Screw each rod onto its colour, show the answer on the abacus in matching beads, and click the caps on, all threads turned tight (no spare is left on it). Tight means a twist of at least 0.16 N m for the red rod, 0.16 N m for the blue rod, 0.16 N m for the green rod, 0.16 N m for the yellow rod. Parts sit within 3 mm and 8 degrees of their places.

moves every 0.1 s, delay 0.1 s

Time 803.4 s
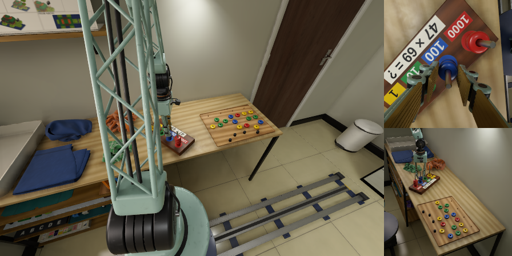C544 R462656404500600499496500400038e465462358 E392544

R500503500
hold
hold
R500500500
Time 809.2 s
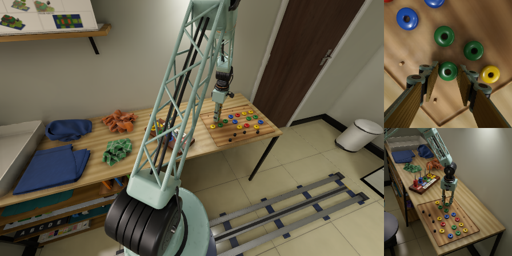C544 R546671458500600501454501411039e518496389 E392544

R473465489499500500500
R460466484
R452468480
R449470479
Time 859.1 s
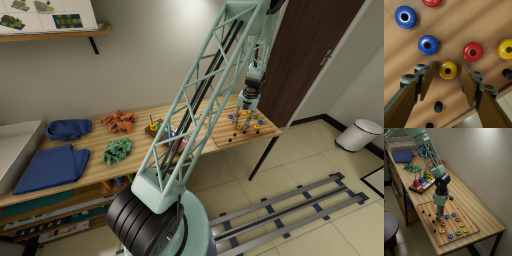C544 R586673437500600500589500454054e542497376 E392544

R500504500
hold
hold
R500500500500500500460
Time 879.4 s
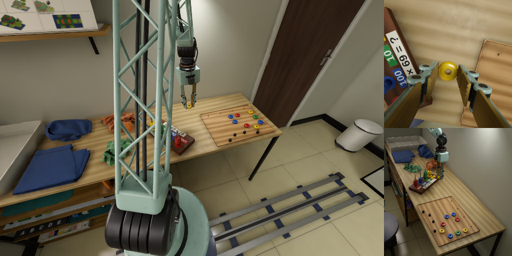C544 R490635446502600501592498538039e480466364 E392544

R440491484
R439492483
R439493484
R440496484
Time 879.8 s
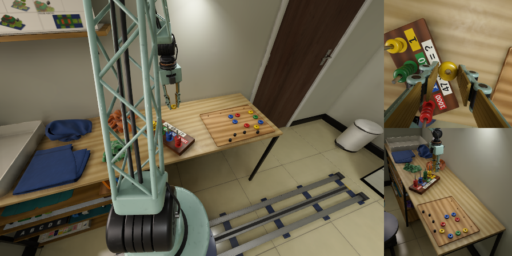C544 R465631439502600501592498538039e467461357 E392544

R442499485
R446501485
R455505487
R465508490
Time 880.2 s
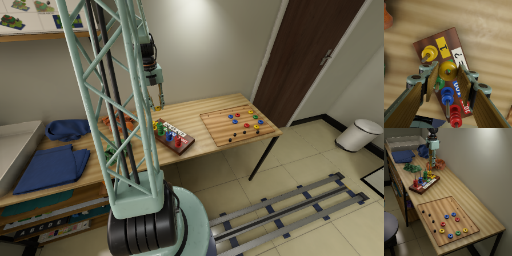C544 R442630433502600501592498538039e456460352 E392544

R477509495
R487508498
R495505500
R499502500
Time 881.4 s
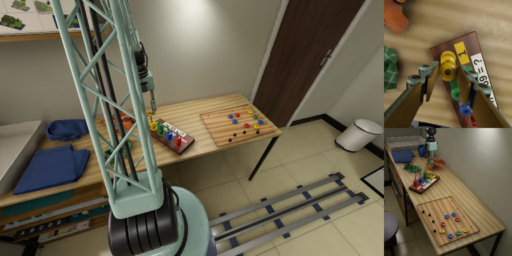C544 R431639430500600500592500538039e449463357 E392544

R500531500
R500524500
R500516500
R500510500501500500511
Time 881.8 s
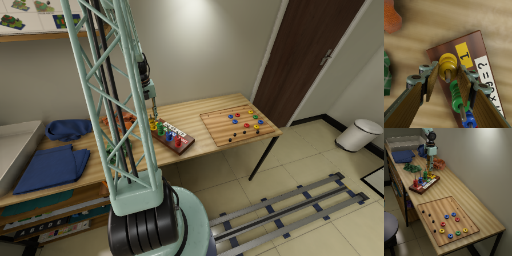C544 R431651430500600499592500538039e447469366 E392544

R500505499
hold
R500500500
hold
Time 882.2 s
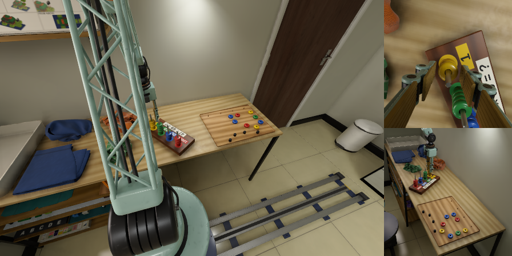C544 R431654429500600500592500539050e447470367 E392544

hold
hold
R500494500
R500486500
R500473500
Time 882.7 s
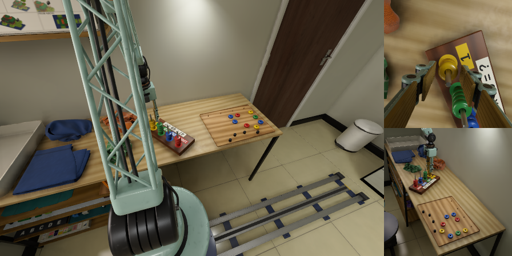C544 R431653429500600500592500539050e447470366 E392544

R500463500
R502457500
R507459500
R523468499
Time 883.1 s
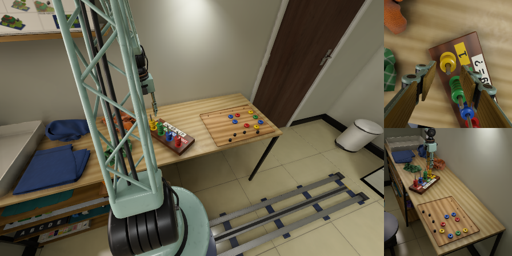C544 R431639429500600501592500538050e450463357 E392544

R540477497
R553488496
R559496495
R562502495
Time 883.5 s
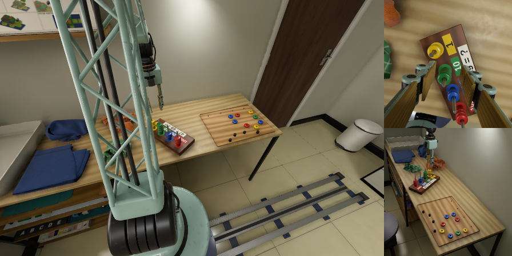C544 R445629428499600501592500539050e459457348 E392544

R563506495
R563509495
R562511495
R562512495
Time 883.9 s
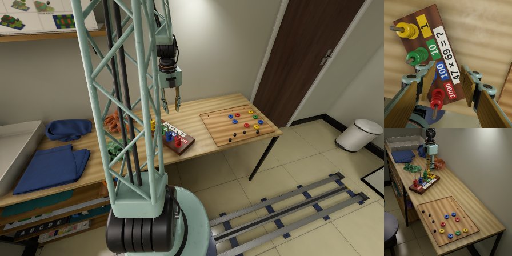C544 R471630426498600501592502539050e472457348 E392544

R562513495499500497484
R562514495
R561515495
R560517495
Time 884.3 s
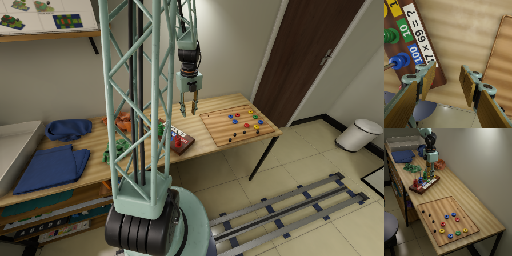C544 R497635424498600500592502539050e485459351 E392544

R561518496
R561518496
R561519495
R560520495
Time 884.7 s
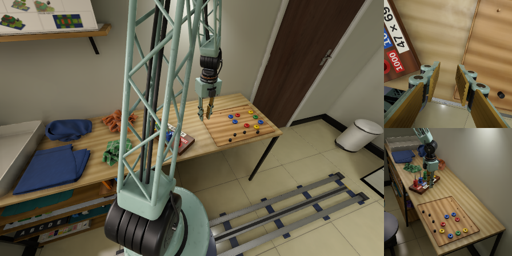C544 R522642422498600500592502539034e499464355 E392544

R559521495
R559523495
R558524495
R556525496
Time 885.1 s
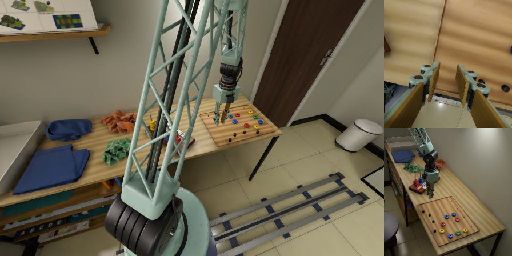C544 R546651420498600500592502539034e516470359 E392544

R551525497
R541523497
R531520498
R520515498
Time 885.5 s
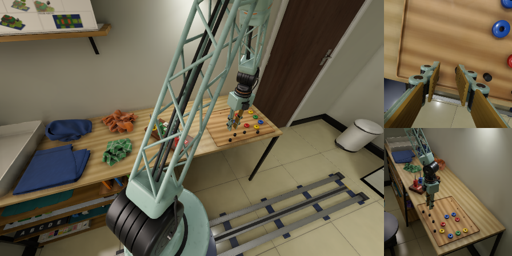C544 R567661419498600499592502539034e531479363 E392544

R511512499
R505506500
hold
hold
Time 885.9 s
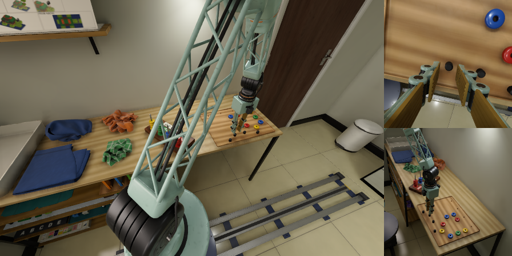C544 R573665418499600500592501539034e535483365 E392544

hold
R500506500
R500512500
R500519500
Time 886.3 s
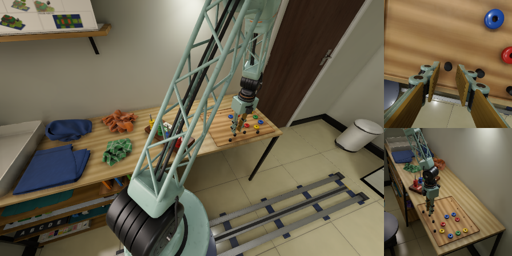C544 R573666418500600500592500539034e535483366 E392544

R500520500
R501517500501500500500
R500511499
R500504499
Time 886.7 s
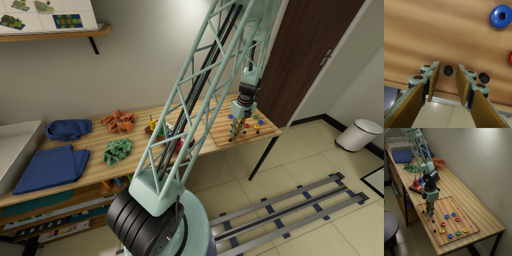C544 R573674418500600500592500539034e538488369 E392544

hold
hold
R500500500500500500466
hold
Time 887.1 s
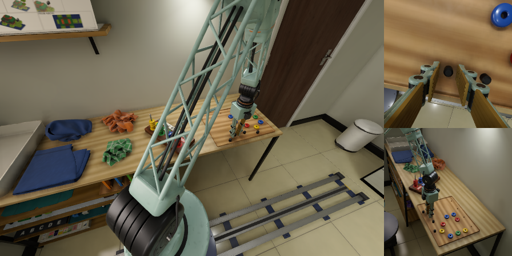C544 R573675418500600500592500539034e538488370 E392544

hold
hold
hold
hold
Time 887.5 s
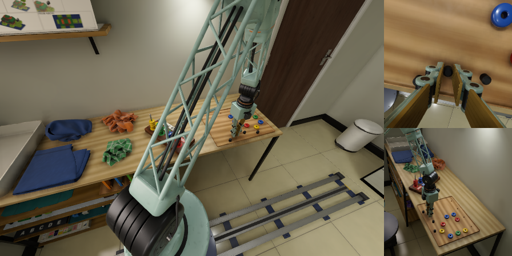C544 R573675418500600500592500539018e539488370 E392544

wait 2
R500494500
R499486500
R493475498
R485469496
R471466492
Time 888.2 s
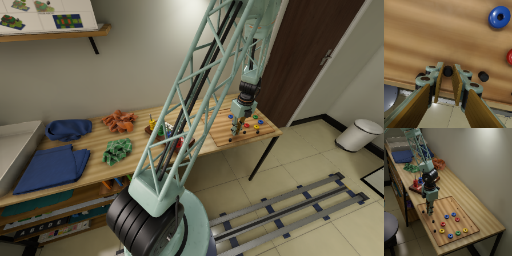C544 R572670418500600501592500539018e536485367 E392544

R457466489
R447469486
R445472485
R444475484
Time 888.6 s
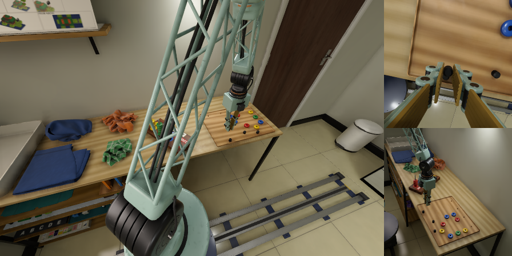C544 R556655414502600501592498538018e521472358 E392544

R442476484
R442478484
R441480485
R441481484
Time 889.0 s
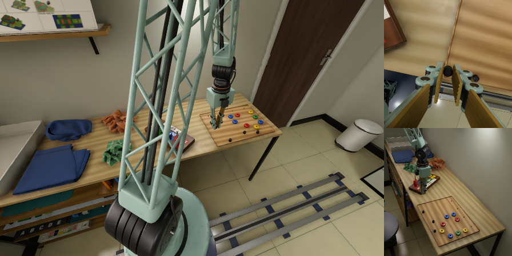C544 R532645407502600501592497538018e504461348 E392544

R440482484
R440484484
R440485484
R442487484
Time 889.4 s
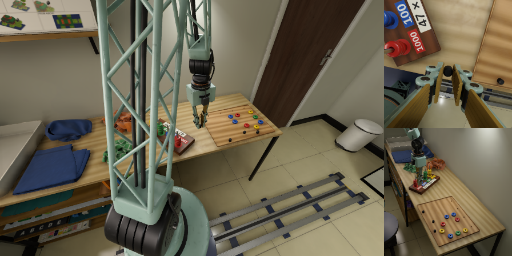C544 R507637400503600501592497538018e488453338 E392544

R445490485
R453495487
R462499490
R474503493
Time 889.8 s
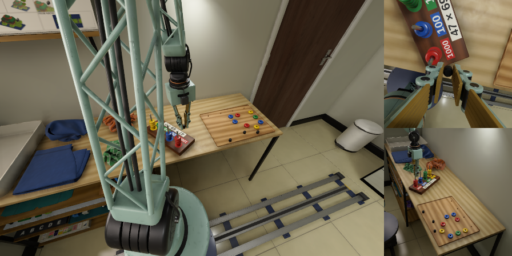C544 R485633394503600501592497539018e476449329 E392544

R485504497
R494503499
hold
hold
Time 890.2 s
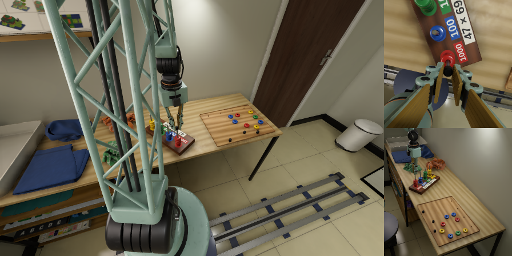C544 R477634392501600500592499539018e473449329 E392544

hold
R500505501
R500510501
R500515501
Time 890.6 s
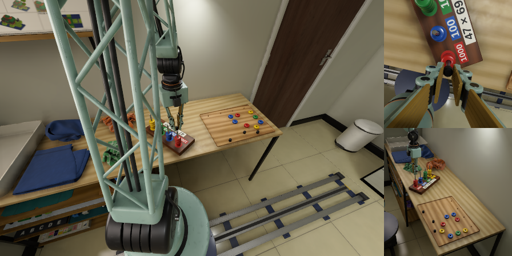C544 R477634392500600500592500539018e474449330 E392544

R500515500
R500512500
R500508500
R500506499
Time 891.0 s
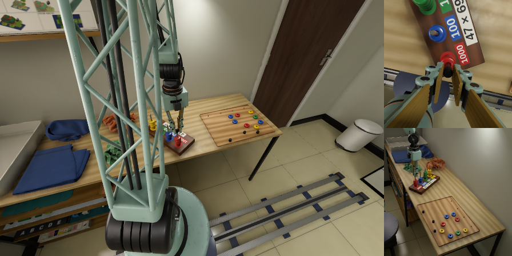C544 R477640392500600500592500539018e474451336 E392544

hold
hold
R500504500
R500500500
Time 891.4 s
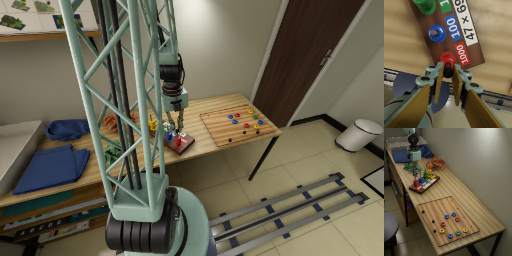C544 R477641392500600500592500539018e474452336 E392544

hold
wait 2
R500500500500500500510
hold
hold
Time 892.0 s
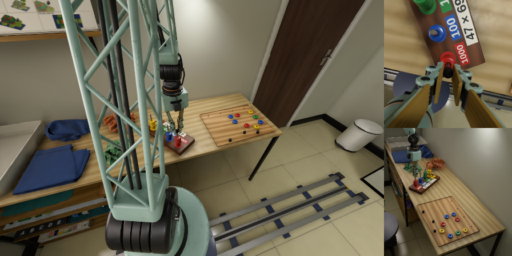C544 R477640392500600500592500539018e474452336 E392544

hold
hold
R500496501
R500490501
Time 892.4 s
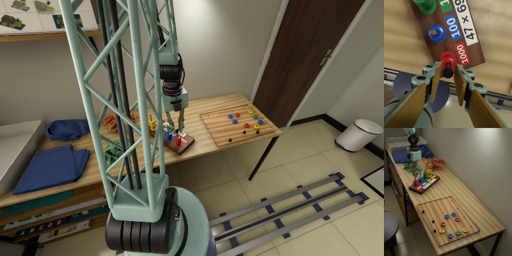C544 R477640392500600500592500539028e474452336 E392544

R500486500
R500485499
R500489500
hold
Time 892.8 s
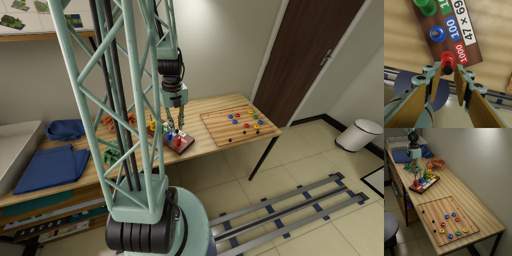C544 R477635392500600500592500539028e474450331 E392544

hold
R500501500500500500472
hold
hold
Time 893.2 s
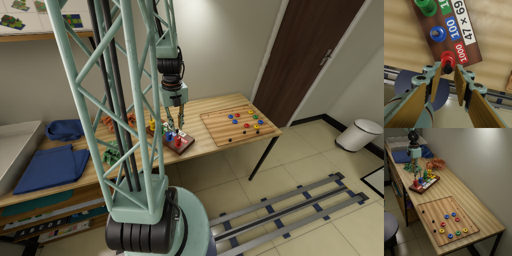C544 R477634392500600500592500539024e474449330 E392544

hold
hold
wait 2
R500504500
R500508500
